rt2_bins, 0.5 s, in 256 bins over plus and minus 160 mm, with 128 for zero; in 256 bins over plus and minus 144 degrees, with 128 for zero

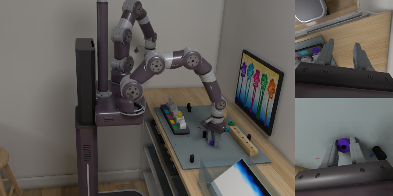R 483 -219 27, 0 0 -100, -58 81 0, 30. L 257 387 204, 0 0 -100, 45 89 0, 46. Base. Camera -152 -1610 898, 18 90 -40, 98 -18 4

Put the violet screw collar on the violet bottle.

0 125 139 188 128 128 133 255 128 128 128 128 128 128 129 128 128 128
